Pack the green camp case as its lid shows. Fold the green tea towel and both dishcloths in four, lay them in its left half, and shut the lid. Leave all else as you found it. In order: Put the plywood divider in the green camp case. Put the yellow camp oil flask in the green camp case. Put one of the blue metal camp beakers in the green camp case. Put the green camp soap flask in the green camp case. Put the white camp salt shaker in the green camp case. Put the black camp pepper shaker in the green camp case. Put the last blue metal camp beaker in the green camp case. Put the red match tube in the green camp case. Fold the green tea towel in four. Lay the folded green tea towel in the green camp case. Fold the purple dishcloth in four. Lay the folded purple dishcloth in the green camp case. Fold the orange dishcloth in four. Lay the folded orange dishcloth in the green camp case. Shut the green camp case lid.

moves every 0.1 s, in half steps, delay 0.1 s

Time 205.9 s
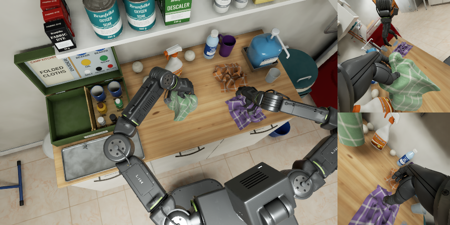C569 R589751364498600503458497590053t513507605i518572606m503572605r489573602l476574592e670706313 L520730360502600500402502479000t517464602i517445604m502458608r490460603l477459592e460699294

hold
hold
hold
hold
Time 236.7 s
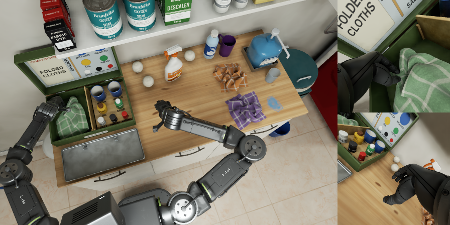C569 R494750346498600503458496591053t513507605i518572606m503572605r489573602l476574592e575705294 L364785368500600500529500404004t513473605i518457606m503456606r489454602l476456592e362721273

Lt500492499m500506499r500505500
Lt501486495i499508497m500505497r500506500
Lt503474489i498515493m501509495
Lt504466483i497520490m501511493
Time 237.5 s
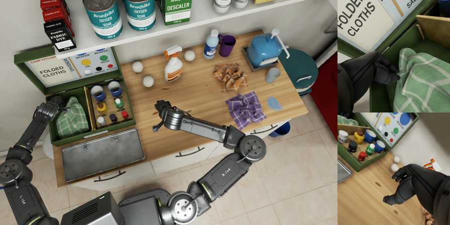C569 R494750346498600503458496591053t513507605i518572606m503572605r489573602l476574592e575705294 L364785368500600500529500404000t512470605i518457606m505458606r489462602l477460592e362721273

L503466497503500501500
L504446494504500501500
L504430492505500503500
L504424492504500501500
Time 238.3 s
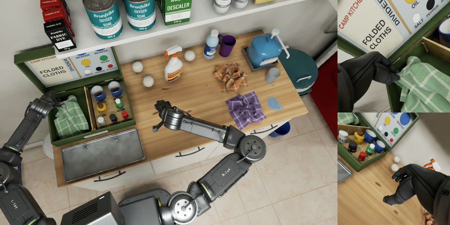C569 R494751346498600503458496591053t513507605i518572606m503572605r489573602l476574592e575706294 L365765367498600505529505404000t512470605i518457606m505458607r489462602l477460592e356713269

L517428469509512501500
L518430465511514501500
L520432464511516501500
L522432463511516501500
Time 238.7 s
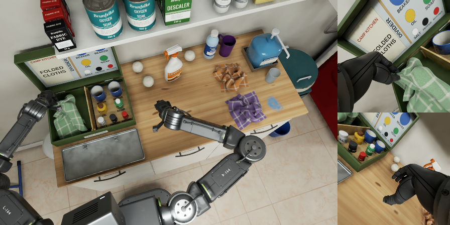C569 R494750346498600503458496591053t513507605i518572606m503572605r489573602l476574592e575706294 L368753362498599511522512403000t512470605i518457606m505458607r489462602l477460592e351707263

L522434463511516501500
L521434462511516501500
L521434462511516501500
L518438465509514501500e483480468
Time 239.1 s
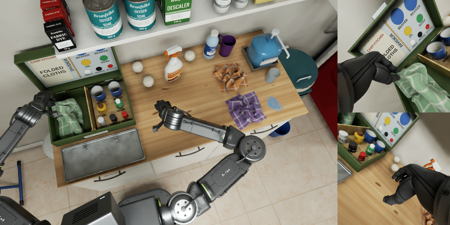C569 R494750346498600503458496591053t513507605i518572606m503572605r489573602l476574592e574706294 L372741356498598518512518402000t512470605i518457606m505458607r489462602l477460592e346704256

L517446469509512501500e487478473
L513458475507510502500
L511470482504508501500
L505482490
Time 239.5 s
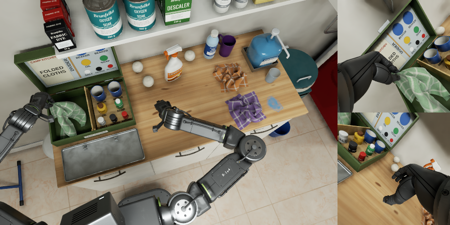C569 R493750346498600503458496591053t513507605i518572606m503572605r489573602l476574592e574705294 L375732351498597524505524403000t512470605i518457606m505458607r489462602l477460592e344700251

hold
L501496496
hold
hold
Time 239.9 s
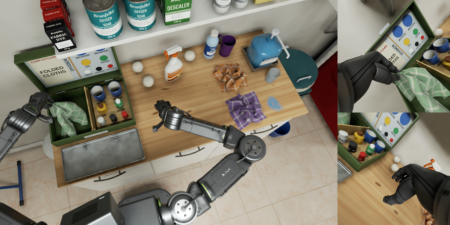C569 R493751346498600503458496591053t513507605i518572606m503572605r489573602l476574592e574705294 L375730351499597524504524403000t512470605i518457606m505458607r489462602l477460592e343700250

hold
hold
hold
hold
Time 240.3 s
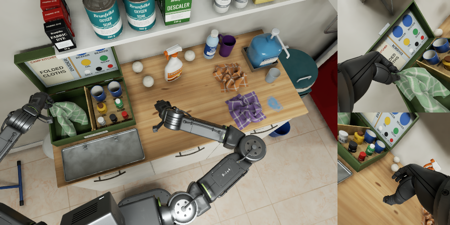C569 R493750346498600503458496591053t513507605i518572606m503572605r489573602l476574592e574705294 L375730351499597524504524403000t512470605i518457606m505458607r489462602l477460592e343700250

hold
hold
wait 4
L504490488502502499500
L509478476504506501500
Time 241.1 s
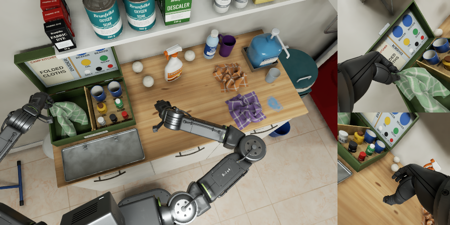C569 R493750346498600503458496591053t513507605i518572606m503572605r489573602l476574592e574705294 L375730351499597524504524403000t512470605i518457606m505458607r489462602l477460592e343700250

L516466459506510500500
L519458449506514500500
L522456444506516498500
L522454444506516498500
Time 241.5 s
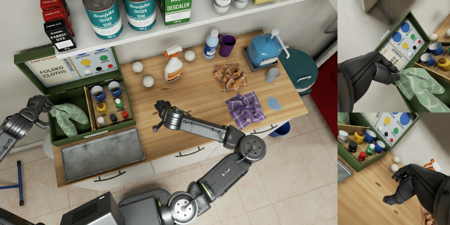C569 R493750346498600503458496591053t513507605i518572606m503572605r489573602l476574592e574705294 L378725344501596527498527404000t512470605i518457606m505458607r489462602l477460592e341699245

L524454446506514500500
L524454446506514500500
L524452446506516500500
L522452444506516498500
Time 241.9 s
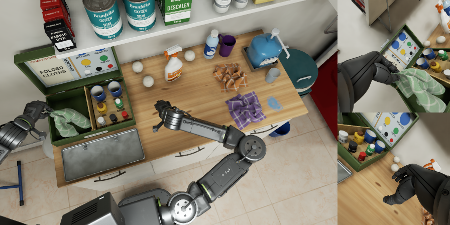C569 R493750346498600503458496591053t513507605i518572606m503572605r489573602l476574592e574705294 L382717335503595531489531406000t512470605i518457606m505458607r489462602l477460592e339698238

L520450447506518498500
L521448449508520498500
L520446453508524498500
L520446453508526498500
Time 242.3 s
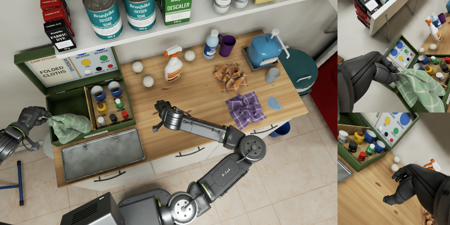C569 R493750346498600503458496591053t513507605i518572606m503572605r489573602l476574592e574705294 L386708326508593535479536409000t512470605i518457606m505458607r489462602l477460592e337697231

L519444456507526496500
L519444456505526496500
L519448460505524496500e500488481
L516452465506522498500
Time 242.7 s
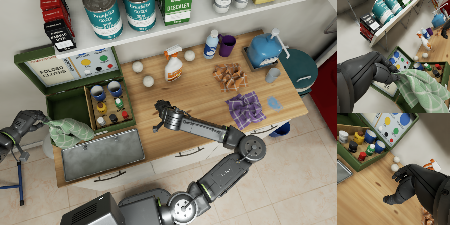C569 R493750346498600503458496591053t513507605i518572606m503572605r489573602l476574592e574705294 L390698319515592537466540415000t512470605i518457606m505458607r489462602l477460592e337697226

L512462471506516498500
L510472478504512499500
L506484487
hold
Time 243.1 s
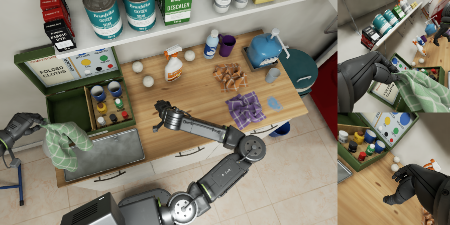C569 R493750346498600503458496591053t513507605i518572606m503572605r489573602l476574592e574706294 L392692314519591538458543420000t512470605i518457606m505458607r489462602l477460592e337695223

L501498497
hold
hold
hold
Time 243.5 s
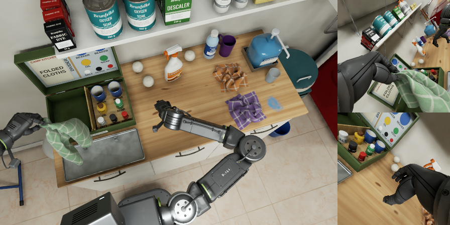C569 R493750346498600503458496591053t513507605i518572606m503572605r489573602l476574592e574706294 L392692314520591538458542420000t512470605i518457606m505458607r489462602l477460592e337695223

hold
hold
hold
hold
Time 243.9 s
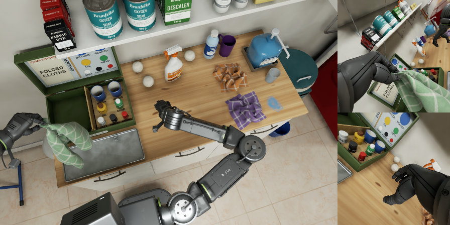C569 R493750346498600503458496591053t513507605i518572606m503572605r489573602l476574592e574706294 L392692314520591538458542420000t512470605i518457606m505458607r489462602l477460592e337695223

B500498500
B499492500
B498483501
B497473501
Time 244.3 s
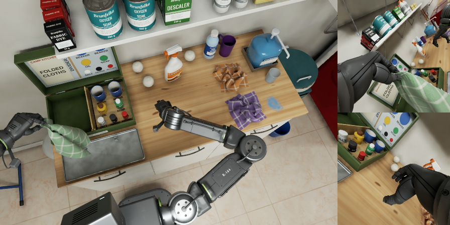C569 R494750346498600503458496591053t513507605i518572606m503572605r489573602l476574592e576706294 L393692314520590538458543420000t512470605i518457606m505458607r489462602l477460592e338695223

B496464501
B495455500
B494448501
B493443501
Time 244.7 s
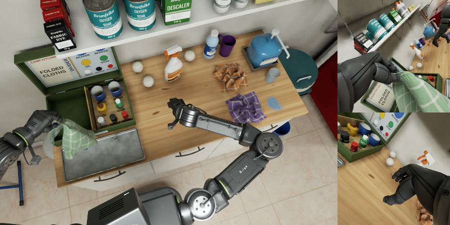C569 R511750349498600503458496591053t513507605i518572606m503572605r489573602l476574592e590706297 L410692317520590538458543420000t512470605i518457606m505458607r489462602l477460592e352695226

B492439502
B492435501
B493434501
B493434501
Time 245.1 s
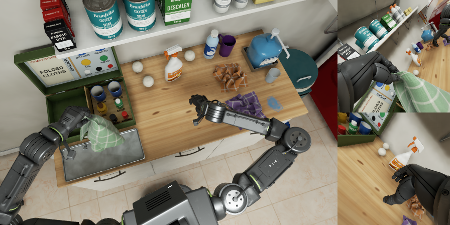C569 R537750354498600503458496590053t513507605i518572606m503572605r489573602l476574592e615706302 L436692321520590538458543420000t512470605i518457606m505458607r489462602l477460592e378695229

B493435502
B493438502
B493443501
B494449501
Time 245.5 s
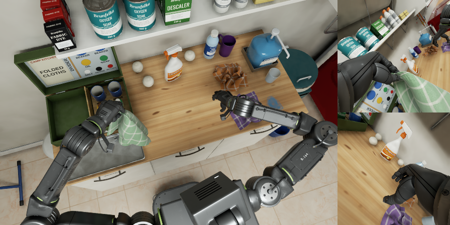C569 R564751359498600503457496590053t513507605i518572606m503572605r489573602l476574592e642706307 L463692326519591538459542419000t512470605i518457606m505458607r489462602l477460592e405695234

B495455501
B496463501
B496472501
B498482500
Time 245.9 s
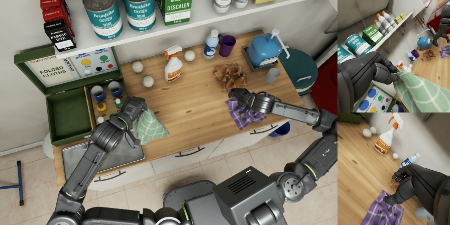C569 R582751363498600503457496590053t513507605i518572606m503572605r489573602l476574592e661706311 L481692329519591538459542419000t512470605i518457606m505458607r489462602l477460592e425695237

B499492500
hold
hold
hold
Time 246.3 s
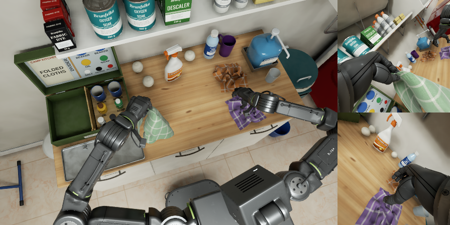C569 R584750363498600503457496590053t513507605i518572606m503572605r489573602l476574592e666705312 L483692330519591538459542419000t512470605i518457606m505458607r489462602l477460592e429695238

hold
hold
hold
hold
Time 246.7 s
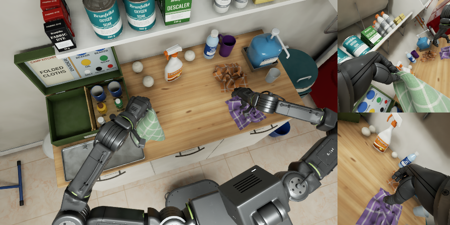C569 R584750363498600503457496590053t513507605i518572606m503572605r489573602l476574592e666706312 L483692330519591538459542419000t512470605i518457606m505458607r489462602l477460592e429695238

hold
hold
hold
hold
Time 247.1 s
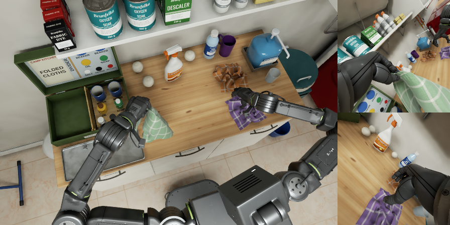C569 R584750363498600503457496590053t513507605i518572606m503572605r489573602l476574592e666706312 L483692330519591538459542419000t512470605i518457606m505458607r489462602l477460592e429695238

hold
hold
hold
hold
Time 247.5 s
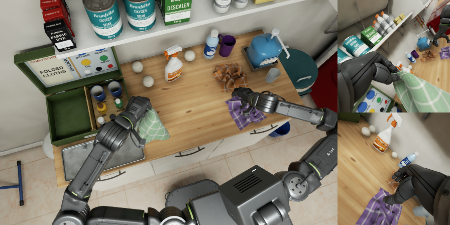C569 R584750363498600503457496590053t513507605i518572606m503572605r489573602l476574592e666706312 L483692330519591538459542419000t512470605i518457606m505458607r489462602l477460592e429695238

hold
hold
hold
hold
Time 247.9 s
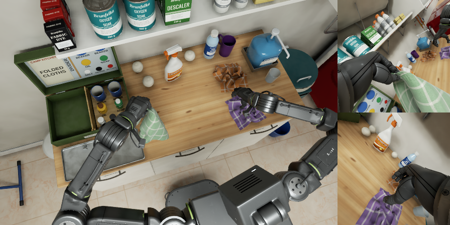C569 R584750363498600503457496590053t513507605i518572606m503572605r489573602l476574592e666706312 L483692330519591538459542419000t512470605i518457606m505458607r489462602l477460592e429695238

hold
hold
hold
hold
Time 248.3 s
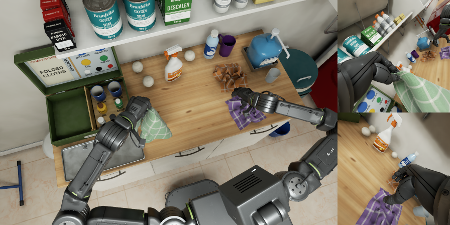C569 R584750363498600503457496590053t513507605i518572606m503572605r489573602l476574592e666706312 L483692330519591538459542419000t512470605i518457606m505458607r489462602l477460592e429695238

hold
hold
hold
hold
